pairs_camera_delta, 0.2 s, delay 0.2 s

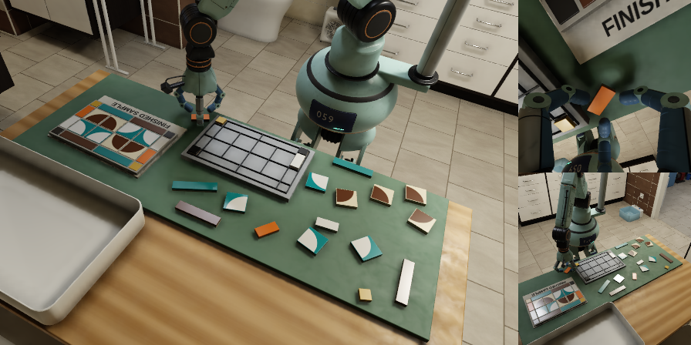R -159 -156 1019, -9 69 72, -11 -73 68, 45, tips 0 -31 133, 27 15 133, -26 15 132. Base. Camera 1516, 9 -69 -72

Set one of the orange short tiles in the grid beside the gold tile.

position x=-2 y=+8 z=+9 rotation rx=+0.0 ry=-0.1 rz=+0.0 grip=+1 thumb thumb_x=+0 thumb_y=+0 thumb_z=+0 index index_x=+0 index_y=+0 index_z=+0 middle middle_x=+0 middle_y=+0 middle_z=+0 | base forward=+0 left=+0 turn_left=+0.0
